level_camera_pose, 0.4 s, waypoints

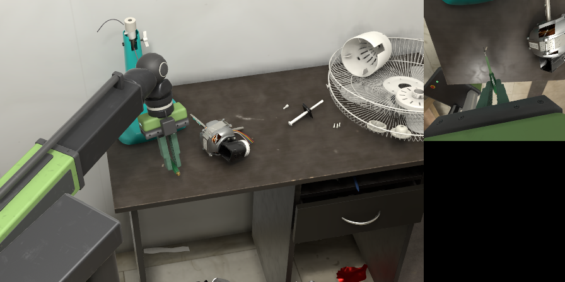R -112 1234 1238, 15 96 -24, 90 -3 43, 12. Camera 1314, -1 68 73, 100 1 0
R472809560515596476590497543012

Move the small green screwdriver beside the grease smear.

R472821559515596476590497543000
